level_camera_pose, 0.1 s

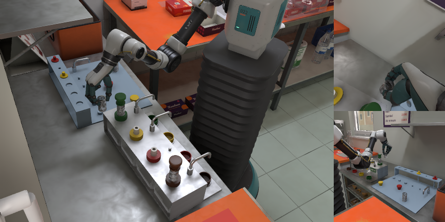R -184 809 948, 11 98 -17, -82 -1 -57, 24, tips 15 26 124, 23 64 125, 7 66 126, -10 43 56, -22 42 51. Base. Camera 1834, 5 67 74, 100 -7 0
R454702487511598483418499443024t500500500i500500500m500500500r500500500l500500500 B500500500

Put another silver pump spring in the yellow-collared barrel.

R466701479515598484429500430009t500514496i499494498m500493498
